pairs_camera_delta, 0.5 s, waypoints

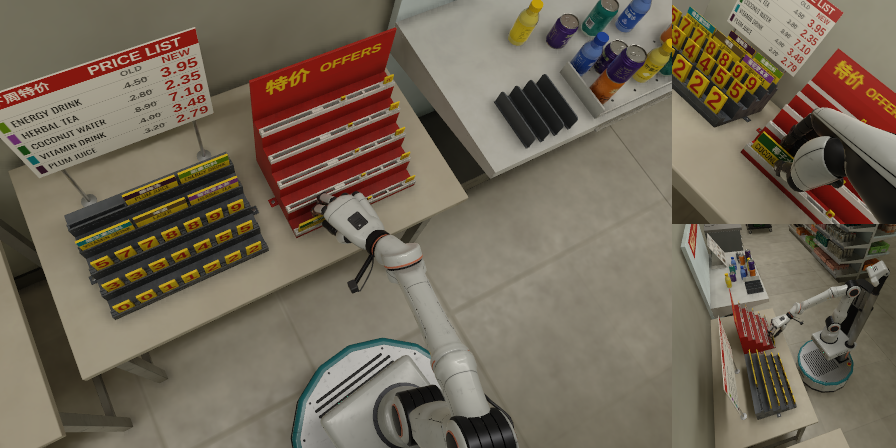R -24 -4 1393, -32 2 95, -56 -81 -17, 13, tips 24 64 173, 30 100 181, 5 97 182, -13 47 95, -28 47 89. Base. Camera 1353, 9 -36 -93

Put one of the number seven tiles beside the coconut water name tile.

position x=+0 y=+0 z=+0 grip=-1 thumb thumb_x=+0 thumb_y=+4 thumb_z=-1 index index_x=+0 index_y=+4 index_z=-3 middle middle_x=+1 middle_y=+3 middle_z=-4 ring ring_x=-1 ring_y=+0 ring_z=+0 little little_x=+1 little_y=+0 little_z=+0 | base forward=+0 left=+0 turn_left=+0.0
